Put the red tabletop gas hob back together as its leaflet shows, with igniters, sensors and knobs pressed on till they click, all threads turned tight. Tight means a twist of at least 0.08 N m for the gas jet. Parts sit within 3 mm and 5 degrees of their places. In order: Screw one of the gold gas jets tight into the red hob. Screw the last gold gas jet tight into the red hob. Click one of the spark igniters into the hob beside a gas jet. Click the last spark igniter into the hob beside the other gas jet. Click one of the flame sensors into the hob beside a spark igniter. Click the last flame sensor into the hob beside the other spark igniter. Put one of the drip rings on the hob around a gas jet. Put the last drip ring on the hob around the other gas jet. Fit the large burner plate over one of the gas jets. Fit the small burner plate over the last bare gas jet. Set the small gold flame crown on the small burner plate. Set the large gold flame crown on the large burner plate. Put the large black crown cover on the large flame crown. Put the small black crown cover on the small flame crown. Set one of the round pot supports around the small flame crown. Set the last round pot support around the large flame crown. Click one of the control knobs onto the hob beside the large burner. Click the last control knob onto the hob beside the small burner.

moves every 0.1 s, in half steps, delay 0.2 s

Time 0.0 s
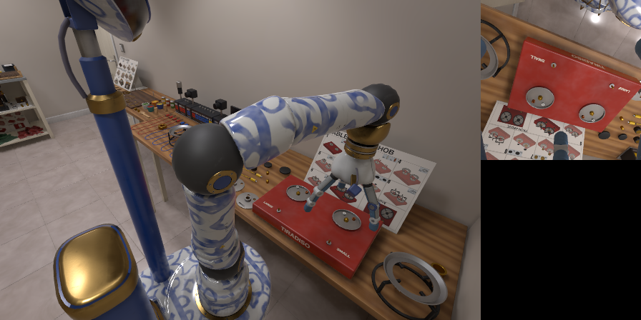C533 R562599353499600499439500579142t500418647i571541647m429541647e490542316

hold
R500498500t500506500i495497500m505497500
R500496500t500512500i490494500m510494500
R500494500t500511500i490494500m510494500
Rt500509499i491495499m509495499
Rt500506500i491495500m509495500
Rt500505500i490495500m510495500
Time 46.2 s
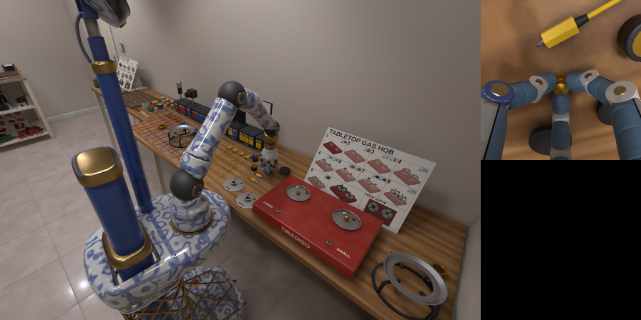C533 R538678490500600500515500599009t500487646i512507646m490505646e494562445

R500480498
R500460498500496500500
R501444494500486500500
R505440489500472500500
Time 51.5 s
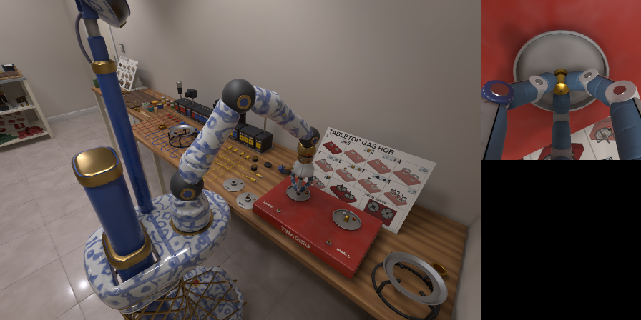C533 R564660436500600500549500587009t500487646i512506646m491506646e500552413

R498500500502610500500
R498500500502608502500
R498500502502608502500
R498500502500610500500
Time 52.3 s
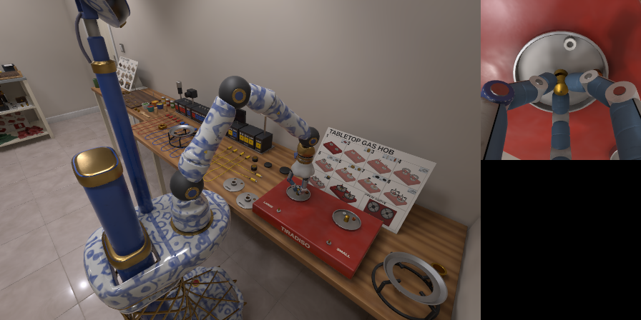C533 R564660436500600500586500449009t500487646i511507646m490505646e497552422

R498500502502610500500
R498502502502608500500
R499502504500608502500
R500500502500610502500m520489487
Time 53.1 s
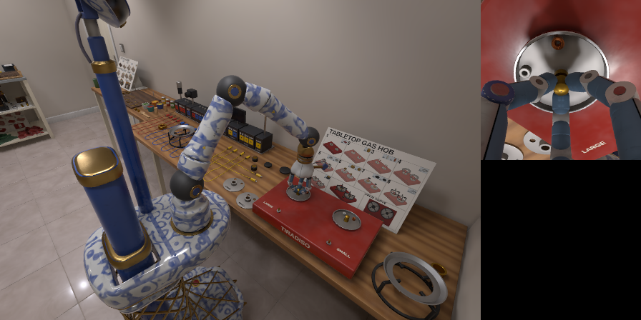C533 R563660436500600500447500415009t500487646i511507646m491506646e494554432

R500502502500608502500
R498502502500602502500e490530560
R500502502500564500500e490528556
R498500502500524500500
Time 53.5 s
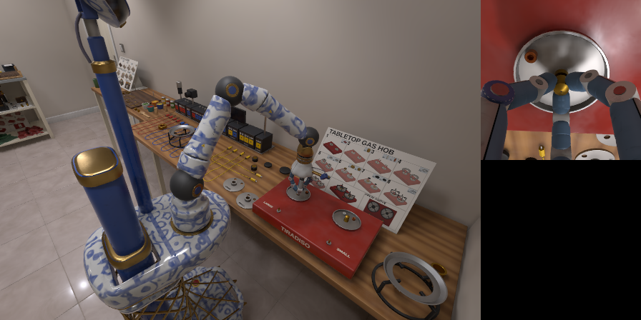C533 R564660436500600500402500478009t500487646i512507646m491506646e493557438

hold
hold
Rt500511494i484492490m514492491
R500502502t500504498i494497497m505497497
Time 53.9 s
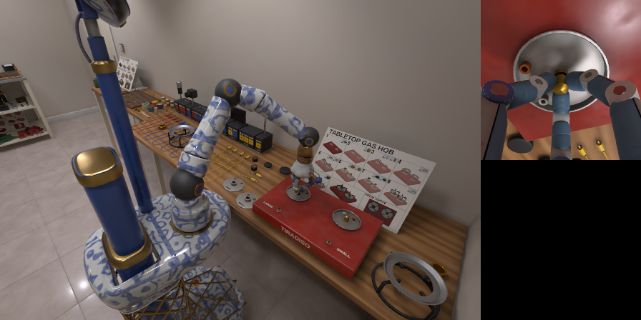C533 R564660436500600501400500507009t500487646i512506646m491505646e492560445

Rt500499500i501500500m499500500
Rt500499500i501501500m499501500
Rt500498500i501501500m498501500
Rt500498500i501501500m498501500
R500500498t500495500i504503500m494504500
Rt500495500i504504500m493504500
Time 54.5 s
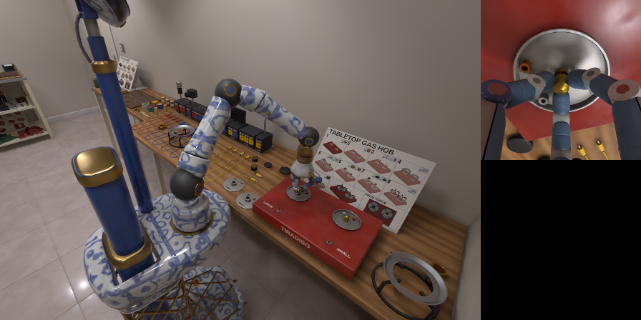C533 R564660437500600500400500507013t500484647i515507647m490506646e492560445

Rt500497500i503503500
Ri501501500
R500500500500494500500
R500500500498456500500e499504506
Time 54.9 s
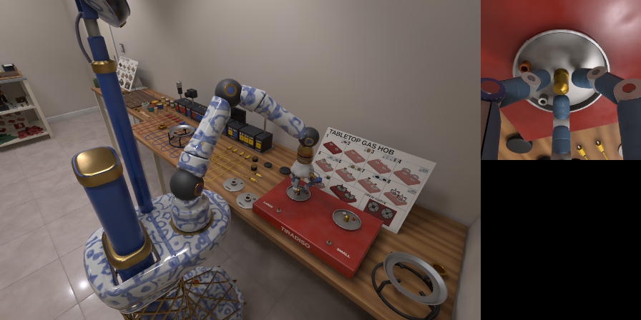C533 R564660437500600500400500507025t500479647i518511647m484510646e492560445

R502498498498416498500
R502498498500394498500
R501498496500390500500
R502498498500392500500
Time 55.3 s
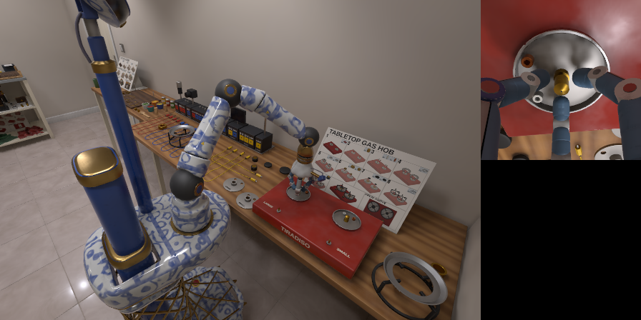C533 R564660437500600500403500477026t500479647i519511647m482511646e492560445

R500498500500392500500
R500498500500390498500
R500500500500390498500
R500500500498392500500
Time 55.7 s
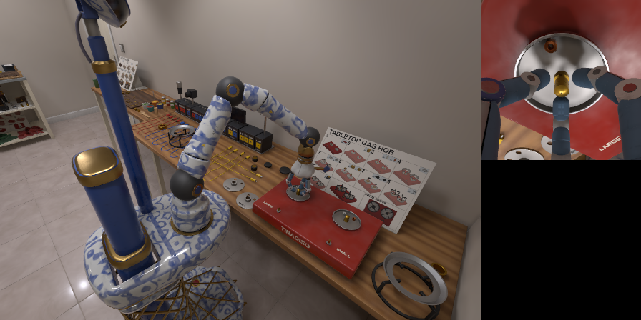C533 R564660436500600500449500414026t500479647i519511647m482511646e493556437

R502500500498392500500
R500500500500392500500
R500498498500392500500
R500498498500390500500
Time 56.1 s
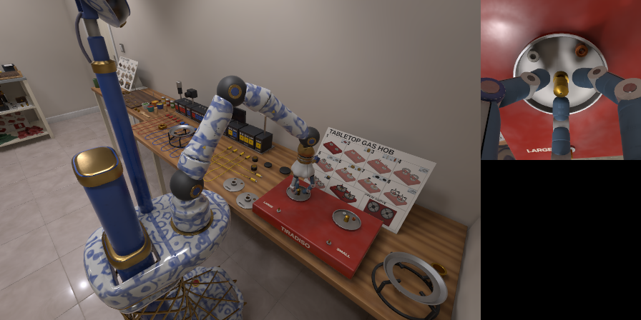C533 R564660436500600500525500403026t500479647i519511647m482511646e495554431

R500500500500390500500
R500500500500390500500
R500500500498392498500
R500500500498392498500
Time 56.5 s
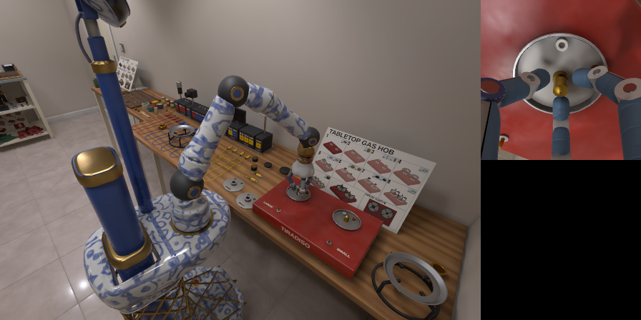C533 R564660436500600500587500451026t500479647i519511647m482511646e496553425

R500500500500392500500
R500500500500390502500
R500500500498390500500
R500500500498392500500
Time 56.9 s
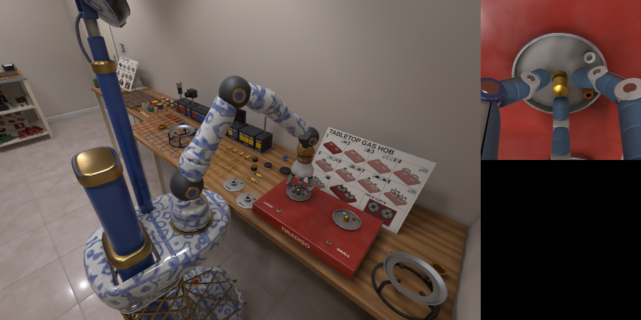C533 R564660436500600500598500518026t500479647i519511647m482511646e497552421

R498500500498392500500
R500500500500392500500
R500498500500392500500
R500498500500390500500
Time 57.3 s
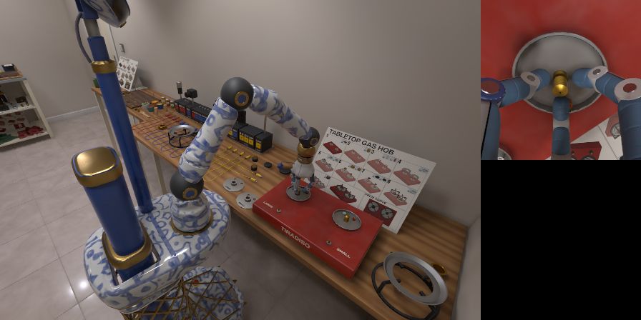C533 R564660436500600500556500583026t500479647i519511647m482511646e499552416

R500500500498390500500
R500500500498390498500
R500500500500392500500
R498500500500392500500
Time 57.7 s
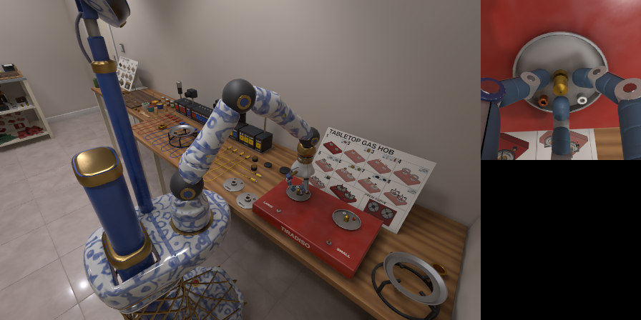C533 R564660436500600500471500596026t500479647i519511647m482511646e500552412

R500500500498392500500
R500500500498390500500
R500500498500390500500
R500500498500392500500
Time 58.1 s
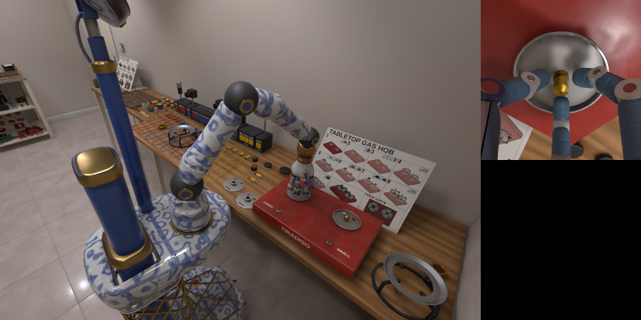C533 R564660436500600500411500546026t500479647i519511647m482511646e502552407

R500500500500398500500e512508468
R500500502500434500500
hold
hold
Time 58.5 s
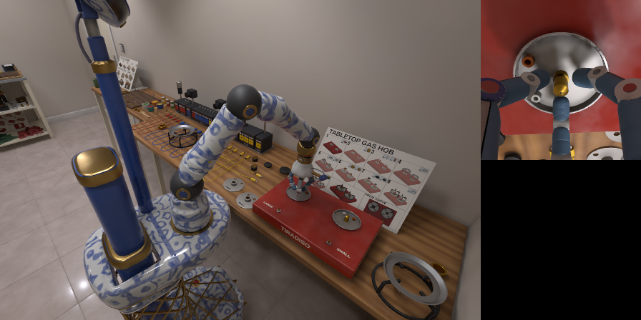C533 R564660436500600500404500470026t500479647i519511647m482511646e504554402

hold
Rt500503500i498499500m502499500
Rt500505500i496498500m504497500
Rt500505500i496498500
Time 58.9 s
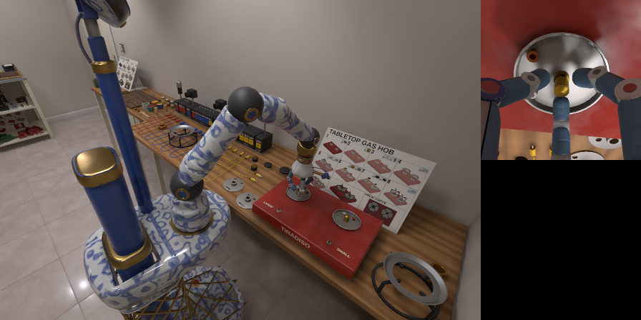C533 R564660436500600500408500460026t500479647i519511647m482511646e505554401

Rt500505500i496498500m504497500
Rt500505500i496497500m504498500
Rt500505500i496497500m504498500
Rt500500499i495497500m504498500
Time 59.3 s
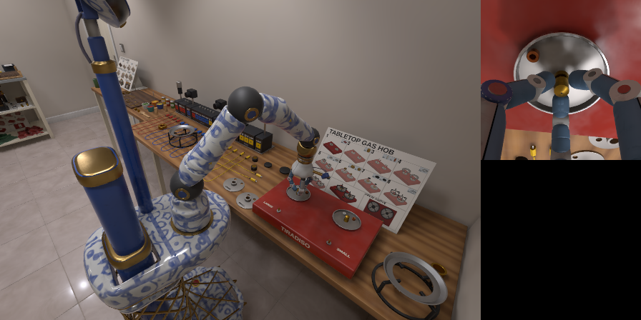C533 R564660436500600500408500461015t500485647i514508647m487508647e504554401

Rt500504498i495498498m504498498
Rt500510495i488493493m511493493
Rt500516492i482490487m518490487
R500500500500506500500t500517491i480489486m519489486
R500500500500544500500t500516491m519489487
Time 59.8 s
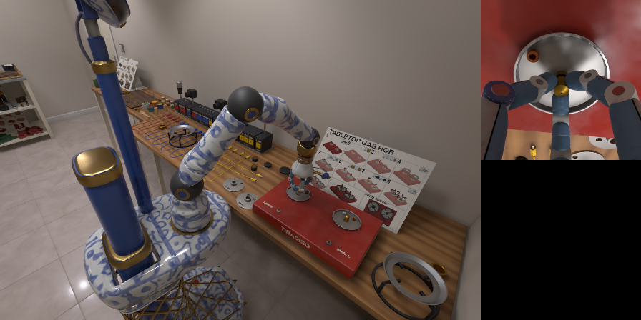C533 R564660436500600500408500461010t500488646i512507647m489506646e504554401

R500498498500584500500i481489487m518489488
R500498498500606500500
R500498498502610500500
R498498498502610500500
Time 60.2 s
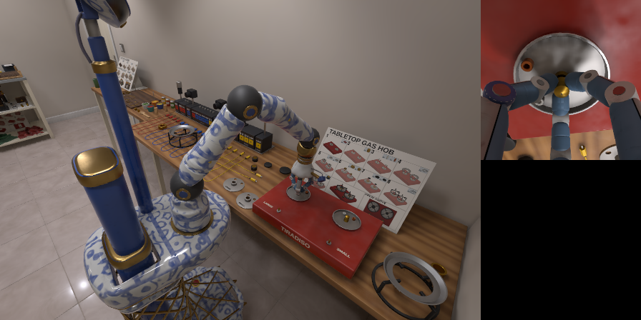C533 R564661436500600500401500490009t500488646i511507646m489506646e504554403

R498496500500608500500
R498498500500608500500
R498498500500610500500
R498496500502610500500
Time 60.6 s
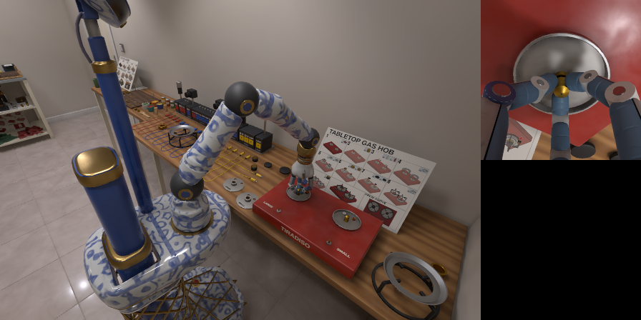C533 R564661436500600500430500571009t500488646i511507646m489506646e502553407

R498496500502610500500
R498496500502608502500
R498496500502608502500
R498496500500610500500
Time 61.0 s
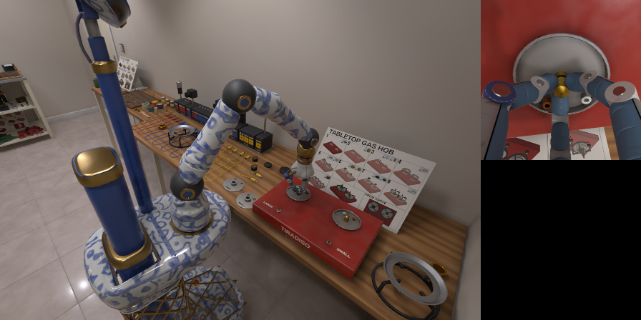C533 R564661436500600500502500600009t500488646i511507646m489505646e500552412

R498496502500610500500
R500496502502610500500
R500496502502608500500t500515492i483488488m519491488
R500496502502610500500
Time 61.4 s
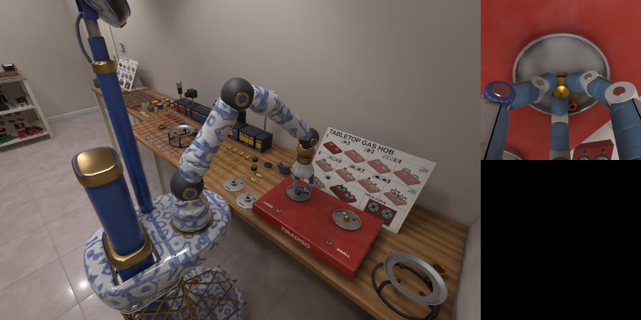C533 R564661436500600500573500568009t500488646i511507646m489505646e499552416

R500496502502610500500
R500496502502610500500
R500496502500608502500
R500496502500608502500
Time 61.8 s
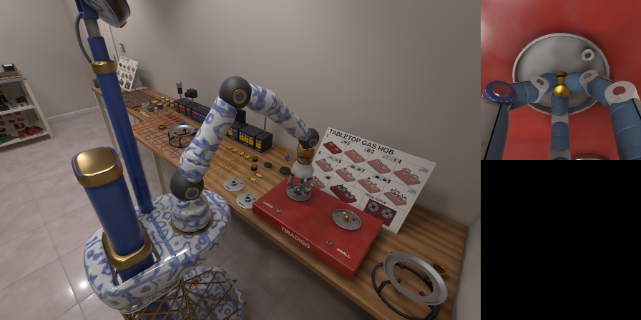C533 R564661436500600500600500496009t500488646i511506646m489505646e498552420

R500496502502610500500
R500496502502610498500
R502496502500610500500
R502496502500608500500
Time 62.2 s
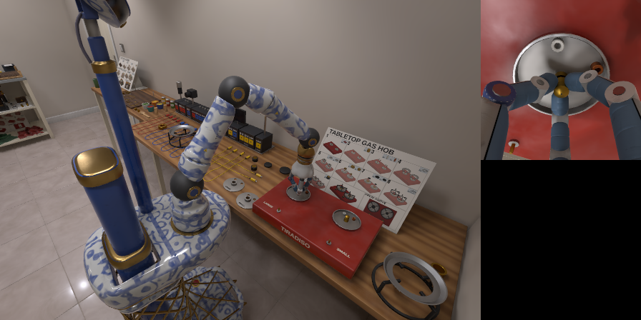C533 R564661436500600500566500425009t500488646i511507646m489505646e497553425

R502498502500608500500
R502496502502610500500
R502496502502610500500
R502496500500610500500i483487488m519491488
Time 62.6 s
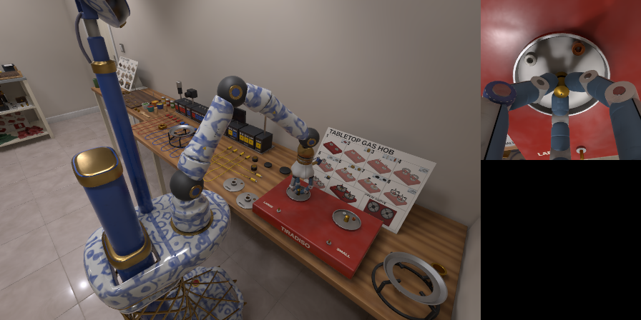C533 R564661436500600500494500400009t500488646i511507646m489506646e495554430

R502498500500610500500
R502498500500608500500
R502496500500608500500
R502498498500610500500
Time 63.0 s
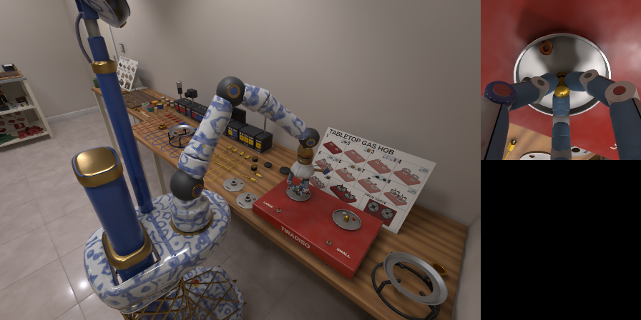C533 R564661436500600500424500435009t500489646i512506646m490506646e494556436

R500498498500604500500e492524547
R500498498500566500500i481488487m518489488
R500498500500524500500
hold
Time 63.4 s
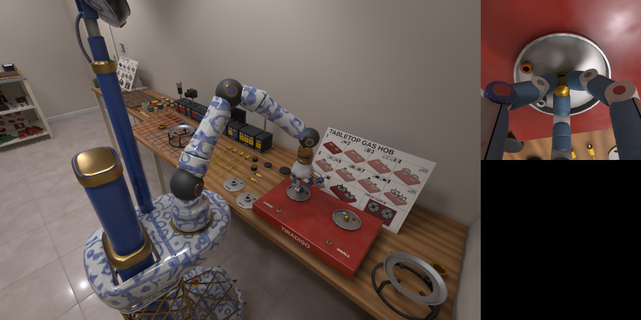C533 R564661436500600500400500504009t500489646i513506646m490507646e492560444

hold
hold
R500496498
R500494498
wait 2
Rt500508496i489494494m509494495
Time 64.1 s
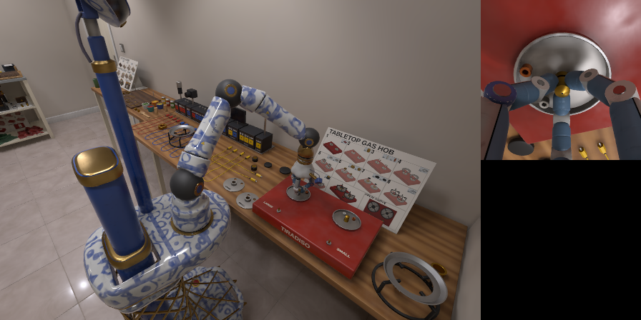C533 R564661436500600500400500508009t500488646i512506646m490507646e492561446

Rt500500499i499500500m501500500
Rt500499500i501500500m499500500
Rt500499500i502500500m499501500
Rt500498500i502500499m499501499
Rt500498500i502501500m499501499
Rt500493500i504503500m495503499
Rt500494500m495502500
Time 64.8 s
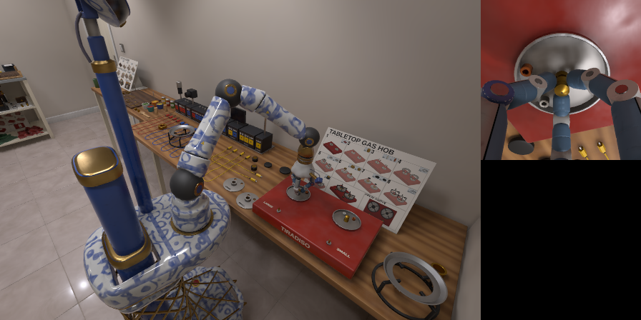C533 R564660436500600500400500508014t500486647i515507647m487508647e492561446

hold
Ri501502500
R500500500500476500500i500501500e497508510
R498498500500432500500
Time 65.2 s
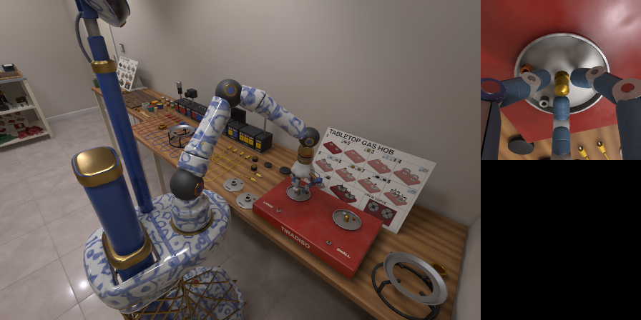C533 R564660436500600500400500508024t500480647i518509647m483510646e492561446

R498498500498400500500e502490484
R500498498498390500500
R500500500500388500500e506478459
R500498500500388500500
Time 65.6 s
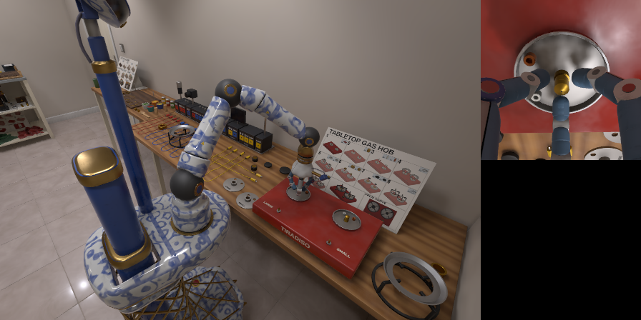C533 R564660436500600500406500467025t500479646i518510647m482510646e492560445

R500498498500388498500
R500498500500388498500
R500498500500388500500
R500500500498388500500
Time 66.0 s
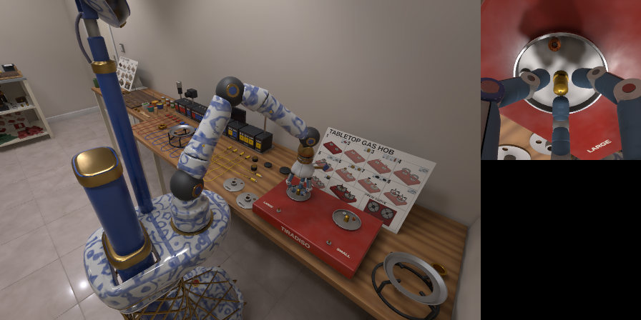C533 R564660436500600500459500409025t500479646i518510647m482510646e493556437

R500500500500388500500
R500500500500388500500
R500498500500388500500
R500498500500388500500
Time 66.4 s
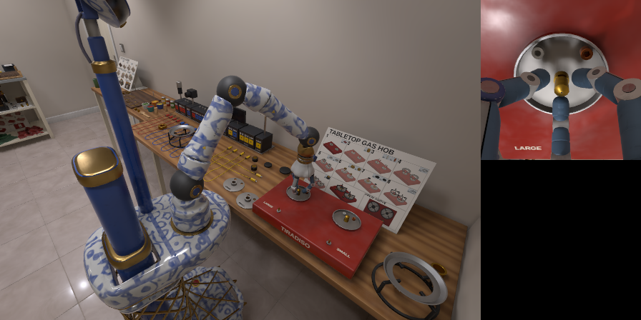C533 R564660436500600500539500408025t500479646i518510647m482510646e495554430

R500500500500388500500
R500500500500390498500
R500500500498388498500
R500498498498388500500
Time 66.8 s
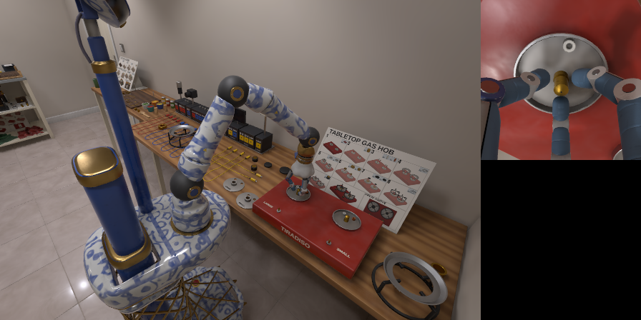C533 R564660436500600500594500465025t500479646i518510647m482510646e496553425

R500500500498388500500
R500500500500388500500
R498500500498388500500
R500500500498388500500
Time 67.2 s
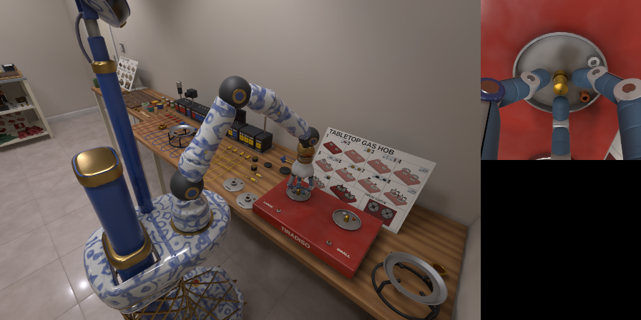C533 R564660436500600500590500544025t500479646i518510647m482510646e497552420

R500500500498388500500
R500498500500388500500
R500498500500388500500
R500500500498388500500
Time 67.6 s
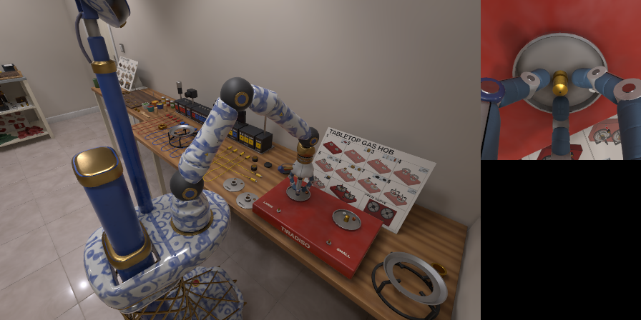C533 R564660436500600500529500596025t500479646i518510647m482510646e499552416

R500500500498388500500
R498500500500388500500
R498500498500388500500
R500500498498388500500
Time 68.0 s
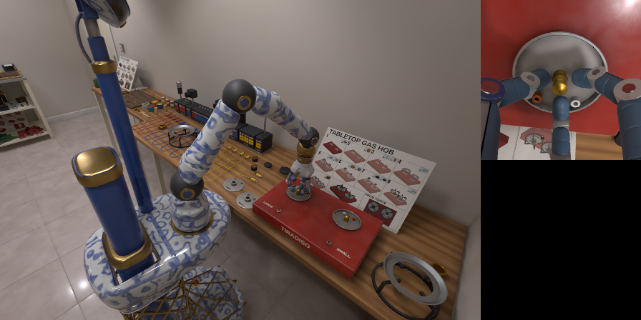C533 R564660436500600500450500587025t500479646i518510647m482510646e500552411

R500500500498388500500
R500500500500390500500
R500500500500414500500
R500500500500456498500
